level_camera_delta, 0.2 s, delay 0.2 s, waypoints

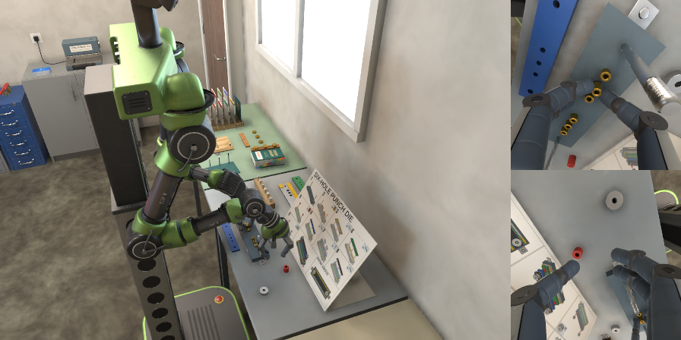R 43 997 925, 0 100 0, -100 0 2, 38, tips 0 -28 146, 12 26 146, -12 28 147. L -54 1074 1152, 6 99 -13, 72 5 69, 17, tips 0 12 146, 12 -11 144, -12 -32 146. Base. Camera 1935, -1 57 82, 100 2 0

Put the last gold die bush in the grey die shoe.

R500500500500500500501t500499500i500500500m500500500 L500504499500500501497t500498499i500503499m500500500 B499500500
